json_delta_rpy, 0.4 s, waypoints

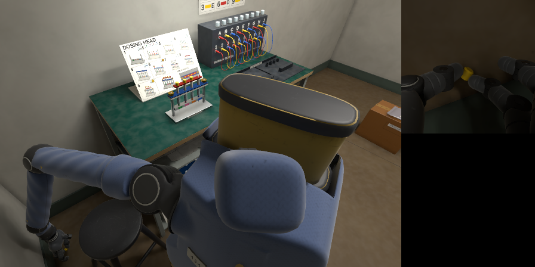R 348 -890 82, 2 -1 -100, 74 67 0, 27, tips 0 -18 177, 15 51 178, -15 11 176. Base. Camera 297 55 1474, -61 -40 -68, -54 84 -1

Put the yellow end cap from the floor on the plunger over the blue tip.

{"arm": {"position": {"x": -5.9, "y": 5.7, "z": 103.3}, "rotation": {"roll": 0.2, "pitch": 0.1, "yaw": 0.0}, "grip": 0.08, "thumb": {"thumb_x": 0.0, "thumb_y": 2.1, "thumb_z": -0.7}, "index": {"index_x": 0.0, "index_y": -0.3, "index_z": 0.0}, "middle": {"middle_x": 0.0, "middle_y": -3.8, "middle_z": -1.4}}}
